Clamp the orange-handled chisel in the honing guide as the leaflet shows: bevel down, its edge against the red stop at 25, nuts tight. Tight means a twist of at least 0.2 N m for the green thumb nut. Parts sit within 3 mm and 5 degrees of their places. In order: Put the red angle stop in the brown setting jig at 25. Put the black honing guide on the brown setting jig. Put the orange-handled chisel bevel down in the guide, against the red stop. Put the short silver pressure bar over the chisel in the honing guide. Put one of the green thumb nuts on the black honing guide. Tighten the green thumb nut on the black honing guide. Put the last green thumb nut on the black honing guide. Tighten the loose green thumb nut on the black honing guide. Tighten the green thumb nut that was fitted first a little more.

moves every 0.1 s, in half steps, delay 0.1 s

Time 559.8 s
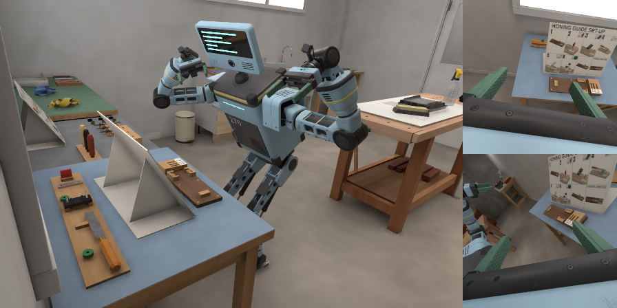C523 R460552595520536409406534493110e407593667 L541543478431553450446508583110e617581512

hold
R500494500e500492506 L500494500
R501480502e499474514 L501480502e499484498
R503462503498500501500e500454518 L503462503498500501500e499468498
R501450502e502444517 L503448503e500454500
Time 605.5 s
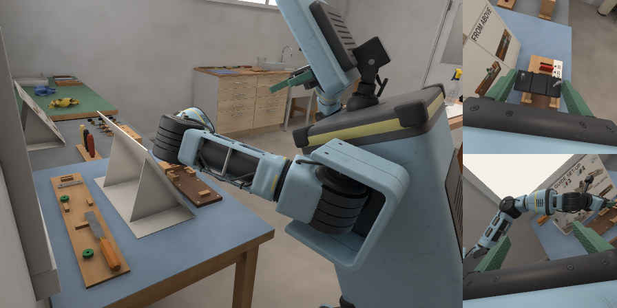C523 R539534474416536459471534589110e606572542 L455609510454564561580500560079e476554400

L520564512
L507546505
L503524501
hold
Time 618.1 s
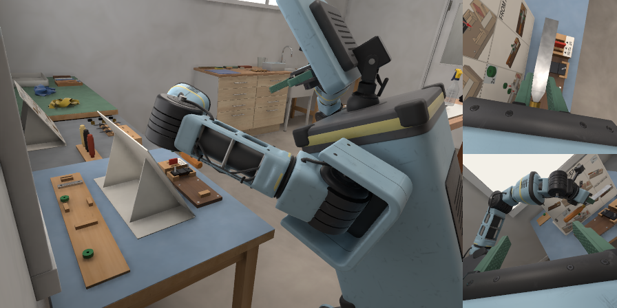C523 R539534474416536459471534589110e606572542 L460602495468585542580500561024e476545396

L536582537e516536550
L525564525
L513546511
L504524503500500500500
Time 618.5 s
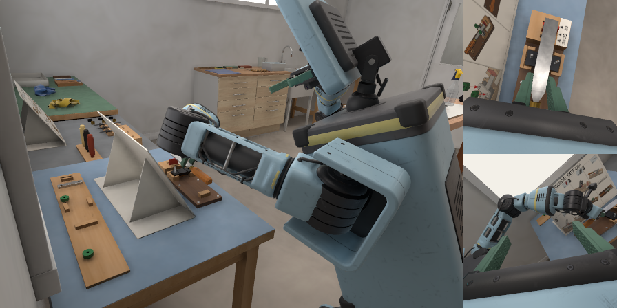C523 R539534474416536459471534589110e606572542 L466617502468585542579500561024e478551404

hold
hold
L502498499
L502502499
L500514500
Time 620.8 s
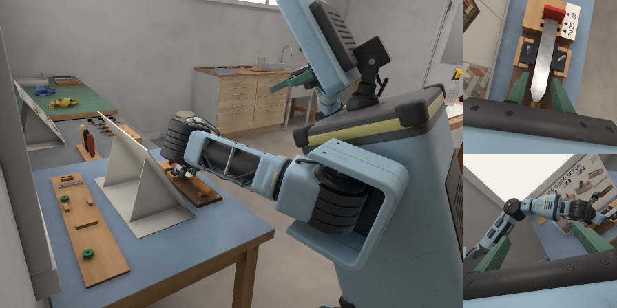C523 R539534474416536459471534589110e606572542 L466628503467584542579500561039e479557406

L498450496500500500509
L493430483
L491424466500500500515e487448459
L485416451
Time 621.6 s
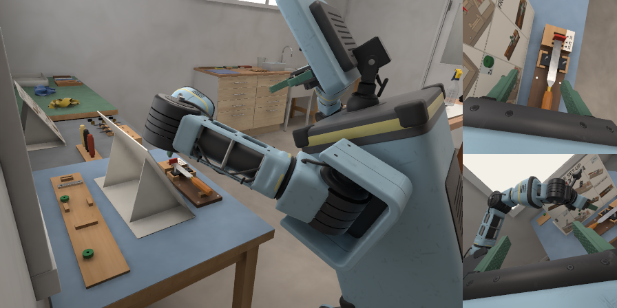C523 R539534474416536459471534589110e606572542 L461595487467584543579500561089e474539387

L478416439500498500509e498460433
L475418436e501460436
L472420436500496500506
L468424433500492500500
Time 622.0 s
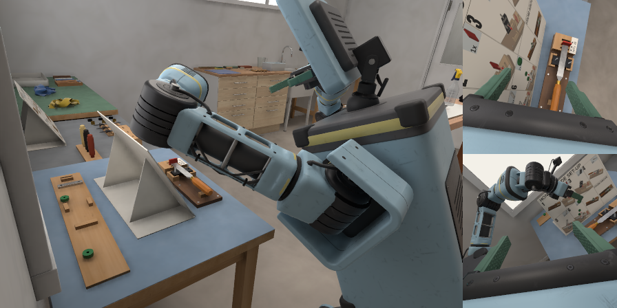C523 R539534474416536459471534589110e606572542 L456577473466584542578500563104e474531373

L465426430501490502503
L462430430501490502500
L459434429501488502500
L457436425501488502500
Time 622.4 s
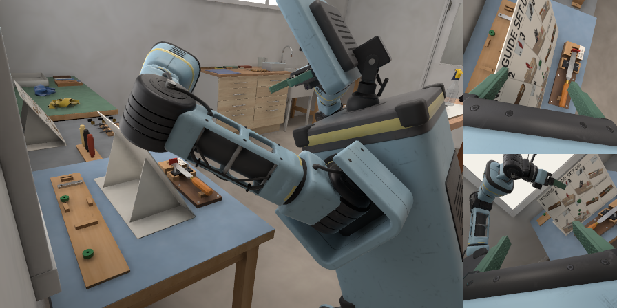C523 R539534474416536459471534589110e606572542 L447561457462583540572500569107e475528359

L455436426502486504500
L455438426502486504500
L457444430501486502500e505504463
L468454445501488502500e498514476
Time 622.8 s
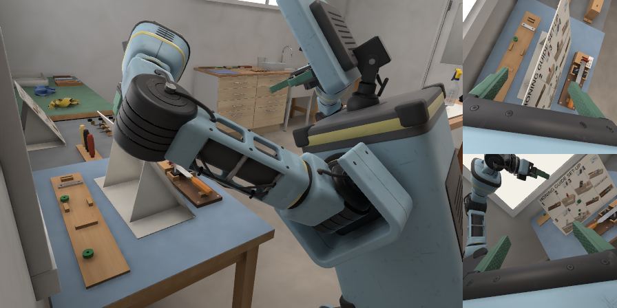C523 R539534474416536459471534589110e606572542 L439549443457582538566500575107e476527351

L477470462500492500500e496514488
L487484480500496500500
L494496494
hold
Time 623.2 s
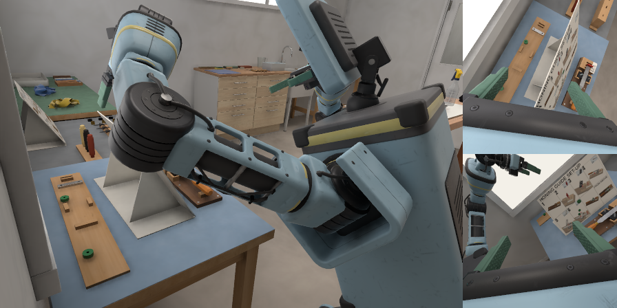C523 R539534474416536459471534589110e606572542 L434543436455581536562500578107e476530347

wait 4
L501502502
hold
hold
hold
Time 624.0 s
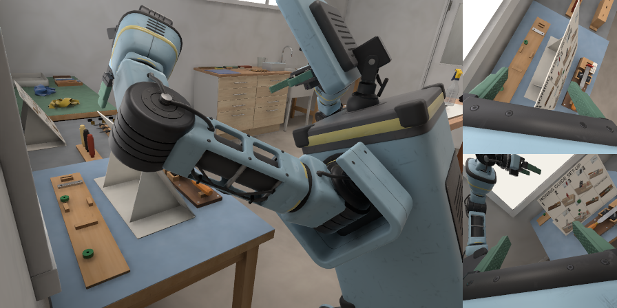C523 R539534474416536459471534589110e606572542 L434544436455581536562500578107e476530347

B500502497
B499505488
B498510475
B497516462
B497521450
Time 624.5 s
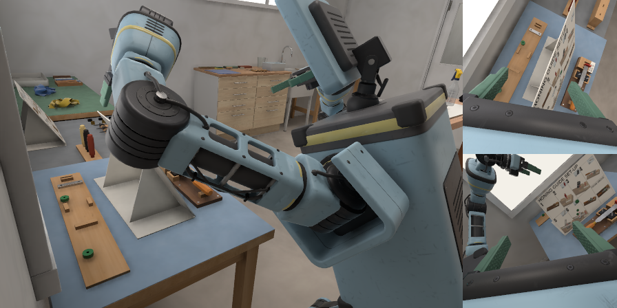C523 R540534474415536462475534590110e610572540 L435544441456581538565500576107e473530350

B497525441
L497500499 B497529434
B496531429
B496531426
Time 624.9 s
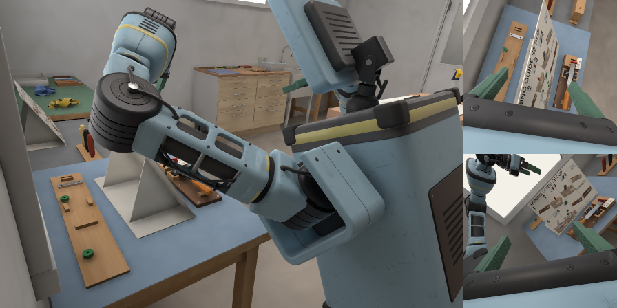C523 R549534475409536480493534594110e633572523 L438544463464582546579500561107e456530369

B497531425
B497530428
B497528432
B497526439
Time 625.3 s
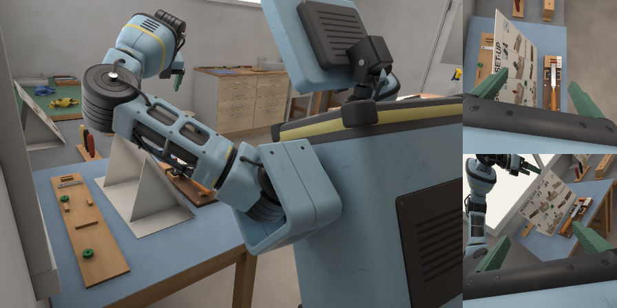C523 R558534473407536501514534593110e651572502 L448544486475582552591500542107e445530391

B497522449
B497517459
B498512471
B499507484
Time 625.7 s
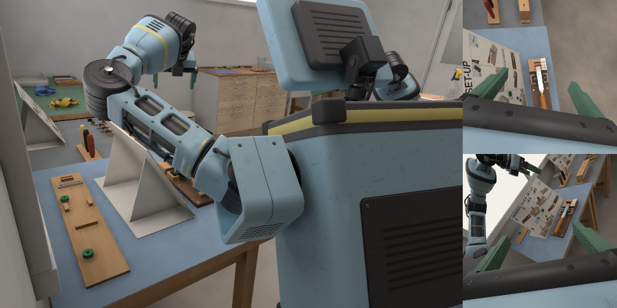C523 R564534471408536515528534590110e659572488 L457544500484582556596500528107e440530405

hold
hold
hold
hold
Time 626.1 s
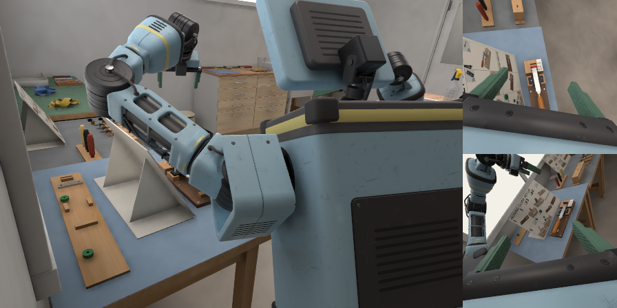C523 R565534471408536516529534589110e660572487 L458544502484581556596500527107e440530406

hold
E502500
E516500
E544501
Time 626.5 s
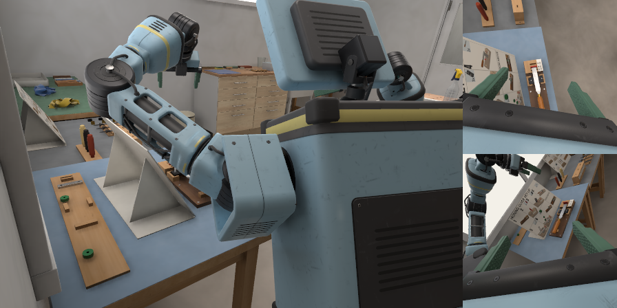C523 R565534471408536516529534589110e660572487 L458544502484581556596500527107e440530406

E577502
E605502
E617502
E611502
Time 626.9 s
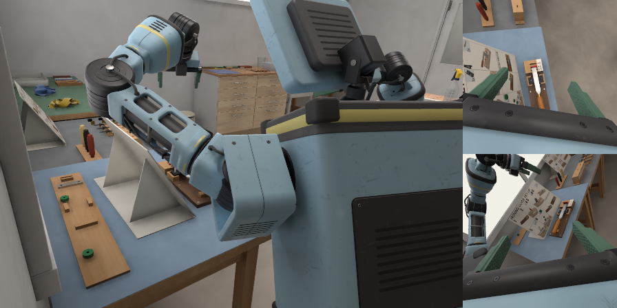C523 R565534471408536516529534589110e660572487 L458544502484581556596500527107e440530406

E587502
E553502
hold
hold
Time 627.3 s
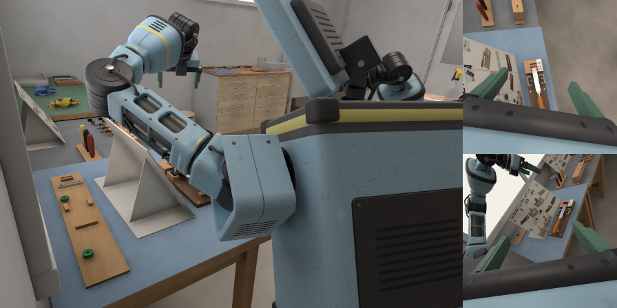C523 R565534471408536516529534589110e660572487 L458544502484581556596500527107e440530406

hold
hold
hold
hold
L476500495500498500500
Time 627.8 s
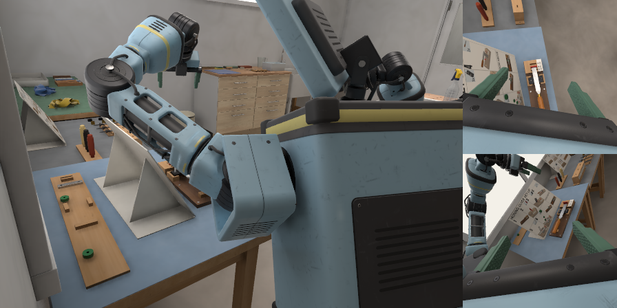C523 R565534471408536516529534589110e660572487 L458544502484581556596500527107e440530406

L450500489
L424500481502496499500
L405500478503492501500
L398498476503492501500
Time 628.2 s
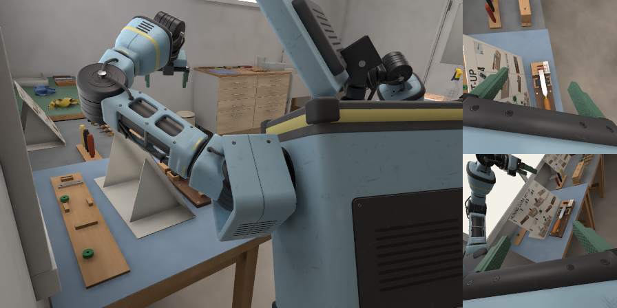C523 R565534471408536516529534589110e660572487 L443544499482581556595500530107e436533401

L396498475500494500500
L396498475500494500500e489510470
L396500477503492501500
L397500475503492501500
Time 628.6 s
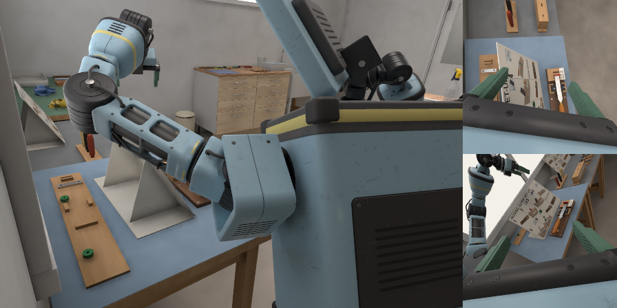C523 R565534471408536516529534589110e660572487 L420543493479580556594500535107e433536395

L396504477503492501500
L396508477503492501500
L397514479501492502500
L397518479501492502500
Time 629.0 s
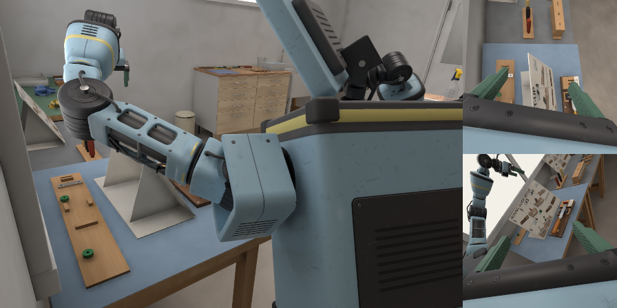C523 R565534471408536516529534589110e660572487 L400545489477580556592499539107e432538394

L398524481501492502500
L402532481503492501500
L408544483503492503500
L420562487503492503500
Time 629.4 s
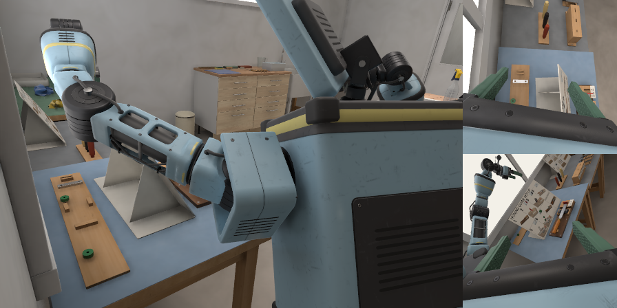C523 R565534471408536516529534589110e660572487 L378551485473579555590499545107e433540397

L437578490501492502500
L456594495501492502500e488536488
L476600500503494501500e486538473
L489604500503494501500
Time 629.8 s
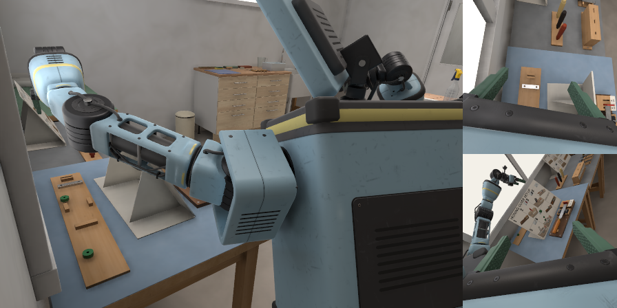C523 R565534471408536516529534589110e660572487 L366572483469578554587500550107e430548396

L494606501500494500500
L496604502500494500500
L496606502503494501500
L494606502503494501500
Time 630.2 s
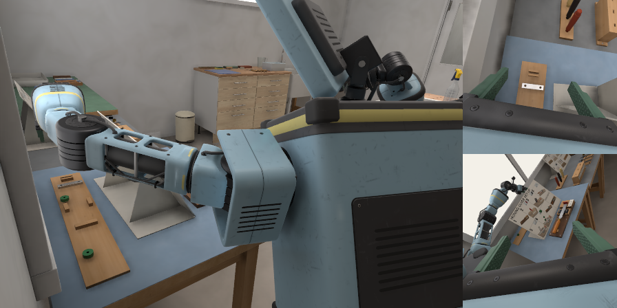C523 R565534471408536516529534589110e660572487 L364595483466577553584500554107e428557392

L494606501500494500500
L494602502500496500500
L496594502503496501500
L498576501503496501500
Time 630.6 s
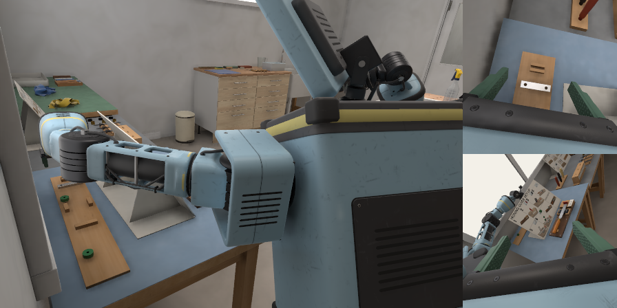C523 R565534471408536516529534589110e660572487 L363618484464577553582500557107e428565393

L498554501500496500500
L498528501
hold
hold
